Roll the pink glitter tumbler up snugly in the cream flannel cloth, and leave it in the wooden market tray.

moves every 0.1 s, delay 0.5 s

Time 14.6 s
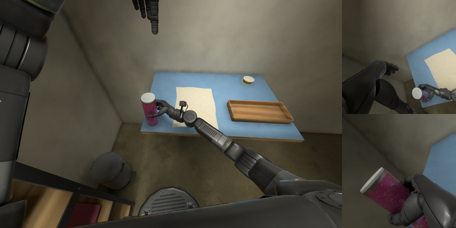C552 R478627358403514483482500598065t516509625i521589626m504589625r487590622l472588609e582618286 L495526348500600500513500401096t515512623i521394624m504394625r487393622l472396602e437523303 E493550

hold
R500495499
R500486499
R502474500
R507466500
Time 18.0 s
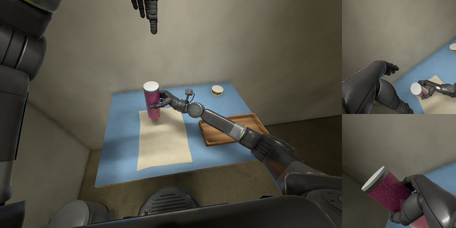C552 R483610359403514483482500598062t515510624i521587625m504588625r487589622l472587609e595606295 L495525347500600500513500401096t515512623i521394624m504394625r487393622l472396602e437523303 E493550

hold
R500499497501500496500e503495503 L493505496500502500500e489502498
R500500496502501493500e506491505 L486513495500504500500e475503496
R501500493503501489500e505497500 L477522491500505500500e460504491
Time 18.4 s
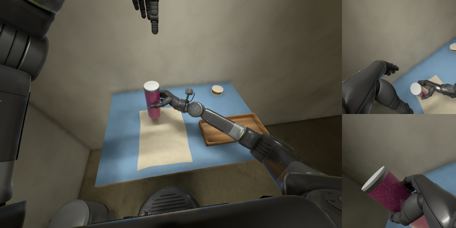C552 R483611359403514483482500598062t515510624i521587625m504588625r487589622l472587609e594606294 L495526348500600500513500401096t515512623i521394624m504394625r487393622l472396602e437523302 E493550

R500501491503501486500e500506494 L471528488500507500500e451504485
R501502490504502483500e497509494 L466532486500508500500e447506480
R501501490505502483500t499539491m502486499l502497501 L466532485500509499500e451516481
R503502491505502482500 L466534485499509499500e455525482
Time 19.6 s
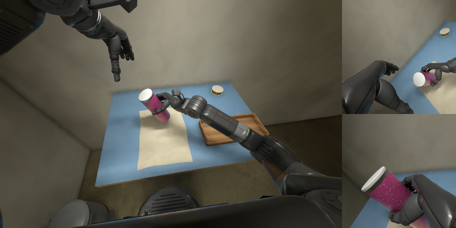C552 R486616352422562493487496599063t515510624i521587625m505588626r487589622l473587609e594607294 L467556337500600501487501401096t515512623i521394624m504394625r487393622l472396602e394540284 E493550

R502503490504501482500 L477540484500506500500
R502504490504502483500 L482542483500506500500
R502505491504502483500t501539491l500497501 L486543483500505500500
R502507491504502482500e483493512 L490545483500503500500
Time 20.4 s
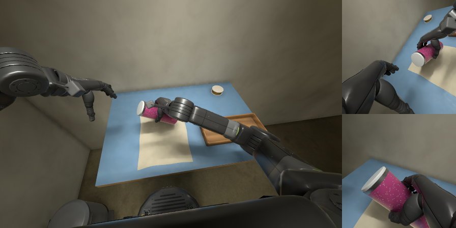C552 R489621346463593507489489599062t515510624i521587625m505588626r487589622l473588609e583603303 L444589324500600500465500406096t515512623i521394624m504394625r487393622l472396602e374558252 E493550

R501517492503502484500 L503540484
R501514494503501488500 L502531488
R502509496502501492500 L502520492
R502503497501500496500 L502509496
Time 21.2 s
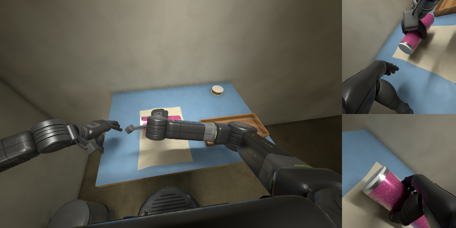C552 R492634340510598519487483598062t515510624i521587625m505588626r487589622l473587609e569603306 L442625312500600500462500407096t515512623i521394624m504394625r487393622l472396602e373566240 E493550

hold
hold
R502499499 L502498500
hold
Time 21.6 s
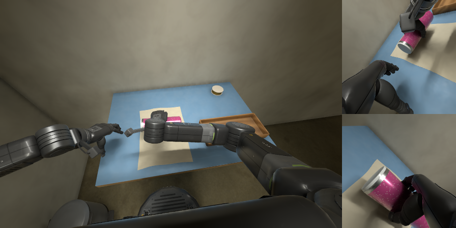C552 R492635340512597519487483598062t515510624i521587625m505588626r487589622l473587609e568603306 L443627311500600500462500407096t515512623i521394624m504394625r487393622l472396602e373566239 E493550

R501499500
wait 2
R502507500500499499500 Lt500495501i500505501m500506500r500506500l500504502
R502516501500498497500e501501499 Lt500489501i500511501m500511500r500511500l500508504
R503522501500498497500e501503498 Lt500489501i500513501m500512500r500512500l500507504
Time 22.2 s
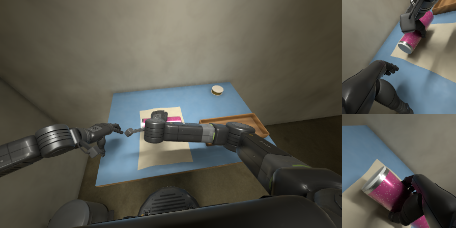C552 R492635340512597519487483598062t515510624i521587625m505588626r487589622l473587609e569603306 L443627311500600500462500407096t515512623i521394624m504394625r487393622l472396602e373566240 E493550

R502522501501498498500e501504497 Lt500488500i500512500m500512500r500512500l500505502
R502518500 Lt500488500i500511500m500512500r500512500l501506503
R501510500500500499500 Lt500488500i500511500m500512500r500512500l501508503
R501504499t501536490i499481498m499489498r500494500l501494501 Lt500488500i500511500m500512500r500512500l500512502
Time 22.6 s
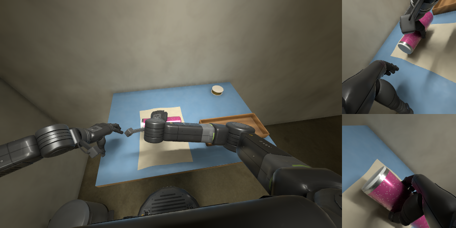C552 R492638340513597519485483597062t515510624i521587625m505588626r487589622l473587609e569603306 L443627311500600500462500407096t515509624i521398625m504398625r488397622l472398604e373566240 E493550

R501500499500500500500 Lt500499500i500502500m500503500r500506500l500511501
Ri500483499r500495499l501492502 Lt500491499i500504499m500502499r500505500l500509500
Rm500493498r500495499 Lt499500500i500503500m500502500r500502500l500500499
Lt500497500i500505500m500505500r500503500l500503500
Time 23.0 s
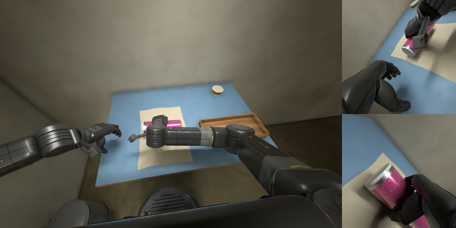C552 R493646341515597520483483597049t515517624i521582624m505580625r487586622l472589609e569605305 L443627311500600500462500407063t515493624i521415626m504414625r488414622l472407608e373566240 E493550

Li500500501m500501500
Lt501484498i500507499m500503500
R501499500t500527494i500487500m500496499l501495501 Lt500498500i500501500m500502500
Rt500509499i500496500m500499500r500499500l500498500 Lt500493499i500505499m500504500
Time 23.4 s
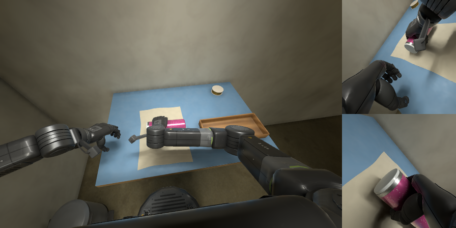C552 R493647341516597520483483597046t516517623i520581624m504576625r487581621l473589609e569605304 L443627311500600500462500407047t515483624i521422625m504421625r488423622l473421609e373566240 E493550

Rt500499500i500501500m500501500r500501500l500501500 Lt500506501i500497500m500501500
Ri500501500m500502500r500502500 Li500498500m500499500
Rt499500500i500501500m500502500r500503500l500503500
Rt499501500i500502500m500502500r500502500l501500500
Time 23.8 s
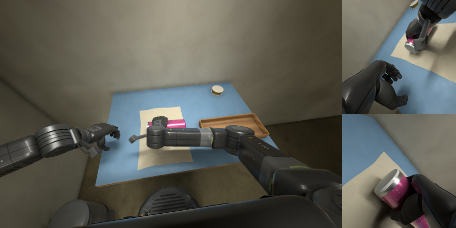C552 R493647341515597520483483597046t516517623i521581624m504576625r487581621l473589609e569605304 L443627311500600500462500407034t515476624i521428625m504425625r488425622l472423609e373566240 E493550

Rt499497500i500505500m500507499r500505500l500504498
Rt499490501i500511501m500514500r500510500l500508497
Rt499483501i500515501m500520499r500514500l499513494
Rt499483500m500518499l499509496
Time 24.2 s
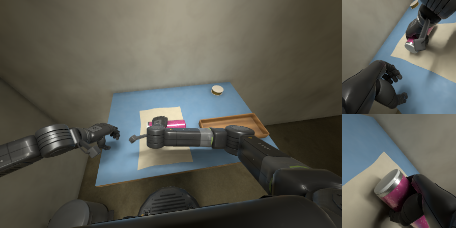C552 R493648341516597520483483597054t517512623i521583624m504579625r487583621l473590609e569605304 L443627311500600500462500407039t515480624i521426625m504426625r488425622l472423609e373566240 E493550

Rt500492500i500503500m500507500l499506497
Rt500499500m500499501l499501499
Rt500502500m500496501l500499501
Rt500502500l500498501
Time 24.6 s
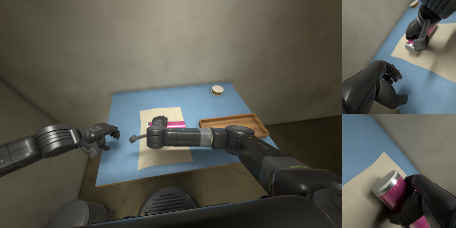C552 R493647341516597520483483597072t516504624i521593625m504591625r487592622l473595607e569605304 L443627311500600500462500407040t515481625i521426625m504425625r488425622l472423609e373566240 E493550

Rl500498501
hold
hold
Rl500499501
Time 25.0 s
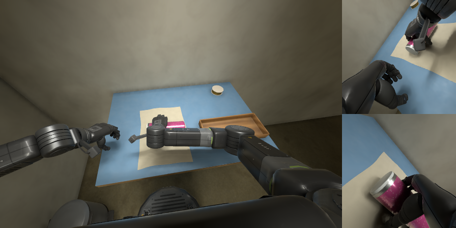C552 R493647341516597520483483597092t515493624i521599625m504601625r487599621l472602604e569605305 L443627311500600500462500407040t515481625i521426625m504425625r488425622l472423609e373566240 E493550

Rl500501500
hold
R501498500
R501491500
R501482499l500499500
R501473497
R501468495
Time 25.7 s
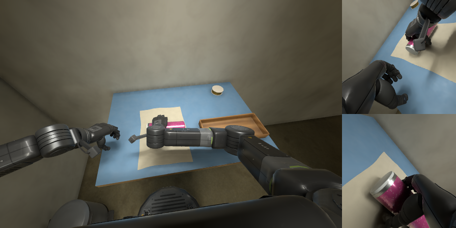C552 R493647341516597520483483597089t515495624i521599625m504600626r487599621l472600605e569605305 L443627311500600500462500407040t515481625i521426625m504425625r488425622l472423609e373566240 E493550

R501472493l500499501e498491507
R502480493e498492506
R502489496l500499500
Rl500501500
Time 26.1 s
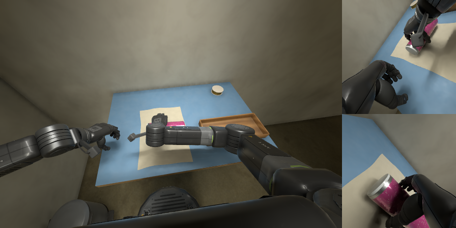C552 R493641340516597520483483597089t515495624i521599625m504600626r487599621l472599605e569603306 L443627311500600500462500407040t515481625i521426625m504425625r488425622l472423609e373566240 E493550

hold
hold
R503499497499496500500t500506500i500494500m500495500r500494500l500494503 L503500498500502500500
R506498493499492500500t500511500i500489500m500489500r500488500 L506501497500505500500
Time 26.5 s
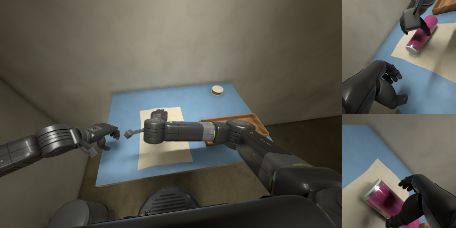C552 R493632338516597520483483597089t515495624i521599625m504600626r487599621l472598606e569601308 L443627311500600500462500407040t515481625i521426625m504425625r488425622l472423609e373566240 E493550

R510497490498488500500t500512500i500488500m500489500r500487500l500492503 L510503496500507500500
R513496487497485500500t500511500i500489500m500488500r500488500l500490502 L513504495500509500500
R514495485497483500500t500511500i500488500m500488500r500488500l500488501 L515506493500511500500
R514496484497482500500t500511500i500489500m500488500r500495500l500489500 L516507493500513500500
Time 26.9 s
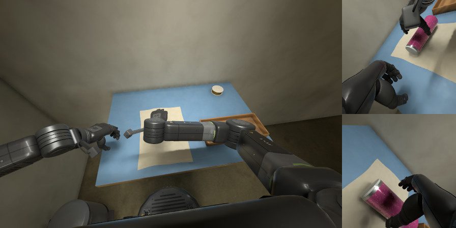C552 R493632337515597519481484597086t515496624i521597625m504598626r487598621l472598606e570601308 L443627311501600500461500408040t515481625i521426625m504425625r488425622l472423609e373566240 E493550

R514496485496482500500t500503500i500498500m500499500r500496500l500495500 L516507492500513500500
R513495485496482500500t501515498i500493499m500496499r500497500l500497500e531486497 L517506493500513500500
R514495485496482500500t500501500i500498500m500497500 L517507493500513500500
R514497485496482500500t500505499i500495499m500496499r500498500 L517507493500513500500
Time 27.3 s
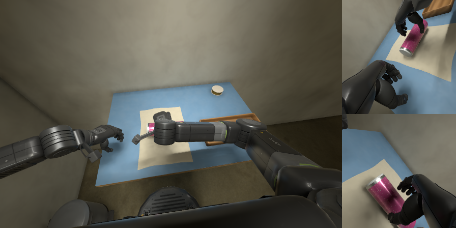C552 R498631332512597519461487591055t515511625i521581626m504582626r487581621l472584609e580599307 L448629309501600500449500414040t515481625i521426625m504425625r488425622l472423609e373568241 E493550

R514499486496482500500t499496500i500501500m500499500 L517507492500513500500
R514500486496482500500 L517506492500513500500e504503512
R514503485496482500500 L517507492500514500500
R513506485497482500500 L516506494500513500500
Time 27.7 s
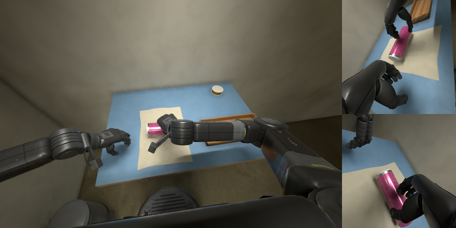C552 R503629326507598517437492577036t516523624i521573625m504576625r487576622l472577609e594594306 L455633306500600500433500425040t515481625i521426625m504425625r488425622l472423609e374571245 E493550

R513509485497482500500 L516507493500513500500
R514511486496482500500 L516507493500513500500
R514513486496482500500 L516507493500513500500
R513513486496482500500 L517507493500513500500
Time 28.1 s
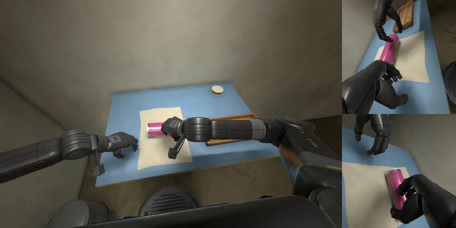C552 R509630319504599513419496558040t515520624i521574625m504575625r487575622l472577609e606588302 L462636303500600500420500441040t515481625i521426625m504425625r488425622l472423609e376573250 E493550

R513513485496482500500 L517506492500513500500
R513513485496482500500 L516507492500513500500
R513513485496481499500 L514511493500512500500
R512514486497482500500 L512514494500511500500
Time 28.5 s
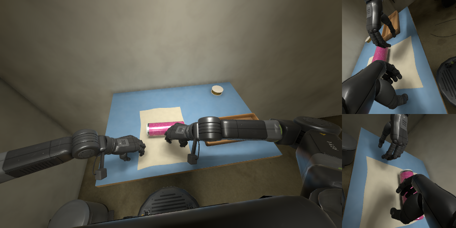C552 R514634313501600509406498534040t515519624i521574625m504575625r487575622l472577609e615583297 L468639300500600500410500457040t515481625i521426625m504425625r488425622l472423609e379576255 E493550

R510519489498486500500e502496500 L509516496500507500500
R508523491498489500500 L505516498500504500500
R504521495 L502514499
R501517498499498500500 L500510499
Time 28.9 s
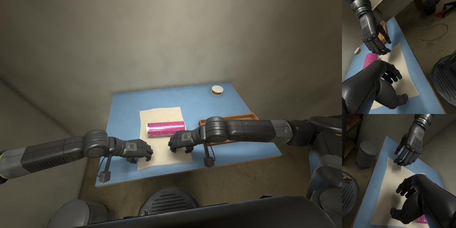C552 R520640306500600503400500507040t515519624i521574625m504575625r487575622l472577609e619579295 L475643297500600500403500476040t515481625i521426625m504425625r488425622l472423609e382579262 E493550

R500510499 L500506499
hold
Rt500502500i500499500r500495500l500495500 L499504500499500500500
Rt501507500i500497500m500499500r500494500l500494500 Lt500499500i500499501
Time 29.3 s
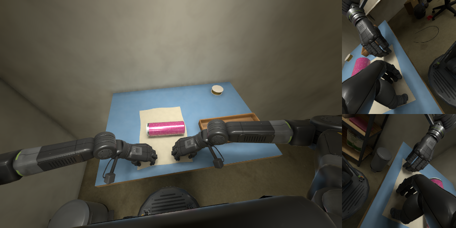C552 R523649302500600500400500490040t515519624i521574625m504575625r487575622l472577609e620579294 L478650296500600500401500483040t515481625i521426625m504425625r488425622l472423609e385583264 E493550

Rt501512499i500495500m500497500
Li500498501
Rt501507499i500495500m500497500r500498500l500498500
Rt500501500m500497500r500496500l500496500 Li501497500
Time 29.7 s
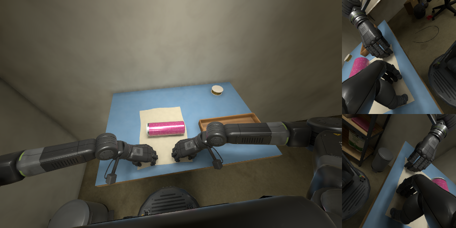C552 R523651303500600500401500490040t515519624i520573625m504574625r487574622l472576609e619579295 L478650296500600500401500483040t515481624i521427625m504426625r488425622l472423609e385583264 E493550

Rt500498501
Rt500497501r500497500l500497500 L499504499t500499500
Rt500499501i501497500m500498500r500498500l500498500 Lt500497500i500502500m500502500r500503500l500502500
R501504500t500504499i501494499m500496499 L501503500t500495500i500505500m500504500r500505500l500504500
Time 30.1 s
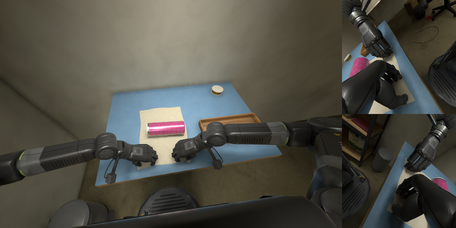C552 R523651302499600500401499490027t516529623i520571625m504571625r487569621l472571609e620579295 L478650296500600500401500483040t515481624i521427626m504426625r488425622l472423609e385583264 E493550

R500504500t500509498i500491498m500495499r500499500l500499500 L502502500m500505500r500505500l500504500
R499504500t500510497i500491498r500499500l500498500 L503502500t500495500i500505500m500505500r500505500l500505500
R499503500m500497500r500498500 L503502500t500495500i500505500m500504500r500505500l500505500
R499503500i500493499m500498500r500498500l500498500 L502502500t500495500i500505500m500504500r500505500l500505500
R499503500t500502500m500498500r500498500l500498500 L502502500t500495500i500505500m500504500r500505500l500505500
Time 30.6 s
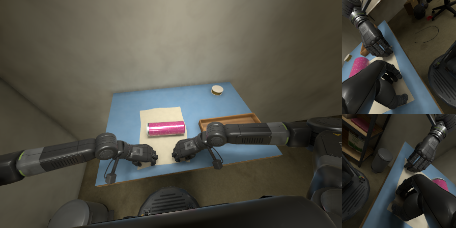C552 R522651302499600500401499490025t516529623i521570625m504569625r487564621l472567609e620580295 L478650296500600500401500483039t515481624i521426625m504426625r488427622l472424609e385583264 E493550

R499502500r500498500 L503503500t500495500i500506500m500504500r500505500l500505500
R499502500t500502500i500496499m500499500r500498500l500498500 L503503500t500495500i500506500m500505500r500505500l500505500
R498502500t500502500i500495500m500498500r500498500l500498500 L503503500t500494500i500506500m500505500r500505500l500506500
R498502500 L502503500t500494499i500506499m500505500r500505500l500506500
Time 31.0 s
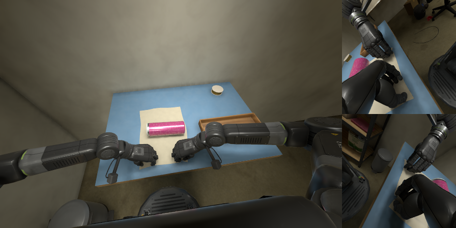C552 R521651302499600500401499490010t516539621i521564624m504564624r487563621l472565609e618580296 L480650296500600500401500483029t515476625i521432626m504432625r488434622l472430609e386584265 E493550

R498502499t500502500i500497500m500499500r500498500l500498500 L502503500t501493499i500506499m500505500r500505500l500506500
R498502500t500503499i500497499m500498500r500497500l500497500 L502503500i500506500m500505500r500505500l501506500
R498502500 L502502500t500496500m500505500r500506500l501506500
R498502499i500498500 L502502500t500496500i500505500m500505500r500506500l500506500
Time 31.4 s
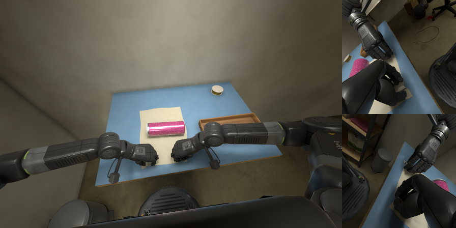C552 R520651302499600500401499490005t516541621i521560623m504561624r487560621l472562609e617581296 L481650297500600500401500483018t515471625i521437626m504438625r488440622l472437609e387584266 E493550

R498502499 Lt500496500i500506499m500505500r500506500l500506500
Rt501504499 Lt500496500i500506499m500505500
Rm500499500r500499500l500499500 Lt500495500i500505499m500505500
R500502500i500498500 Li500505499
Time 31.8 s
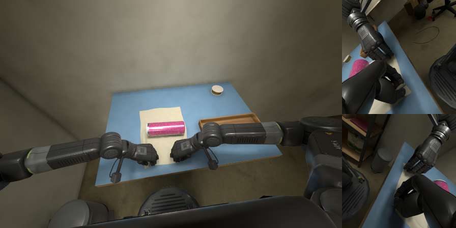C552 R518651302499600500401499490001t516542621i521556623m504559623r487557622l472559609e616582297 L482650297500600500401500483005t515465624i521444626m504444625r488446622l472445610e388585267 E493550

Rt501505499r500499500 Lt501492498m500502499
R500501500m500499500r500499500l500499500 L498502500t501486495i499508497m500504498
R500496501r500499500 L498497501t502481493i498510496m500506497
R499490503t501506498i500497499m500498500r500499500l500499500 L498490503
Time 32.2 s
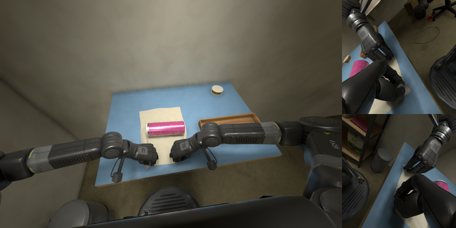C552 R518651302499600500401499490001t516541621i521555623m504558623r487557621l472558609e616582297 L483650297500600500401500483000t515462625i521448626m504449626r487453622l472451610e388585267 E493550

R499483505r500499500l500499500 L499483505e498490504
R499480505r500499500 L499480505e498488505
R499481505i499496499l500499500 L500482505e498490504
R500486503m500499500r500499500 L500486504e499493503
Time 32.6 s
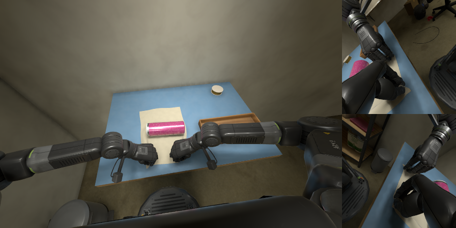C552 R518651302500600500401499490000t516541622i521555624m504557624r487555621l472557609e616582297 L483650297500600500401500483000t515462625i521449626m504450626r488453622l472451610e388585267 E493550

R500491502 L500491502
R500497500t501506498i500495498m500499500
Rl500499500
hold
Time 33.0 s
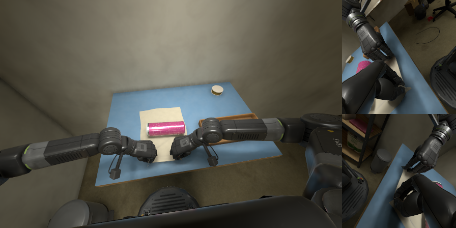C552 R518644304500600500401500490000t516542621i521556624m504556624r487554621l472556609e616578298 L482643299500600500401500483000t514462625i520449626m503451626r488453622l472451610e387581269 E493550

hold
hold
hold
L499500499
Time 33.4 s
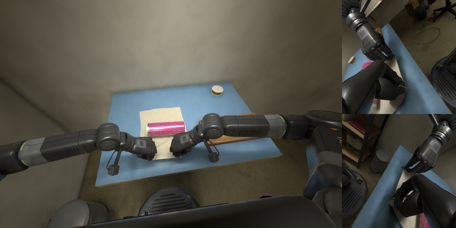C552 R518641305500600500401500490000t516542621i521556624m504556624r487553621l472555609e616577299 L482641300500600500401500483000t514462625i520449626m503451626r488453622l472452610e387580269 E493550

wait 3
R500493507 L501493507
R501486515 L501485515
R501478524 L501477524
R501474531 L501472532
R499474538 L499472539
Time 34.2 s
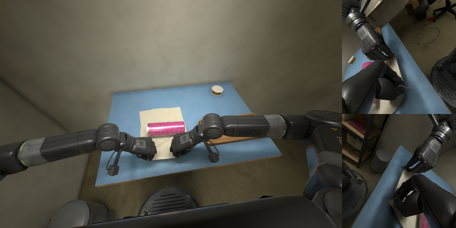C552 R518641305500600500401500490000t516542621i521556624m504556624r487553621l472555609e616577299 L482641299500600500401500483000t514462625i520449626m503451626r488453622l472452610e387580269 E493550

R497478542 L497476543
R495485544 L495483545
R494493542e483496515 L494491545
R494500539 L495499542
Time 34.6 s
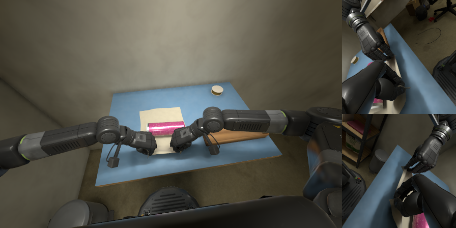C552 R518636311500600500400500490000t516542621i521556624m504556624r487553621l472555609e616574300 L482635306500600500401500483000t514462625i520449626m503451626r488453622l472452610e388578273 E493550

R496505533 L496505536e515502514
R497509526 L496509529e513502511
R497510521 L496511523e511504508
R498510517 L497513518e510506506
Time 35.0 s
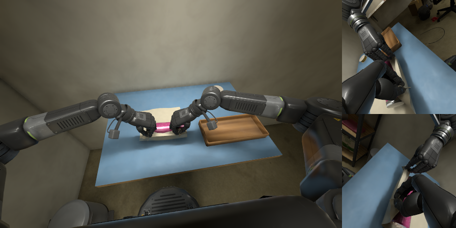C552 R516627331500600499401500490000t516542621i521556624m504556624r487553621l472555609e609570307 L481625326500600499401500483000t514462625i520449626m503451626r488453622l472452610e394573282 E493550

R498508515 L498512515
R498507513 L498511513
R499506512 L499509511
R499503507
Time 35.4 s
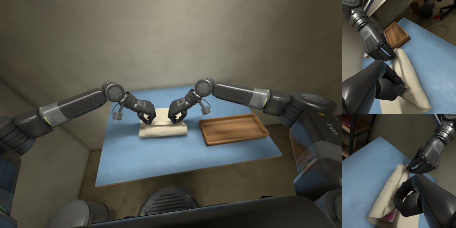C552 R514630344500600499401500490000t516542621i521556624m504556624r487553621l472555609e603572310 L479628341500600499401500483000t514462625i520449626m503451626r488453622l472452610e400574286 E493550

L500502500
hold
hold
hold
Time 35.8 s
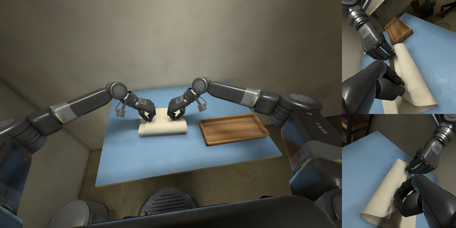C552 R513634351500600499401500490000t516542621i521556624m504556624r487553621l472555609e598574312 L478633348500600499401500483000t514462625i520449626m503451626r488453622l472452610e404577289 E493550

hold
hold
R500501500 L500500500
R500501501t500501500i500499499m500502500r500503500l499504500 L499500502t502489496i500505498m501500499r499495500l499495500
R500500504t499491502i500506501m500508501r500509500l499507500 L499499504t502502499i501492501m501489500r500490500l498487501
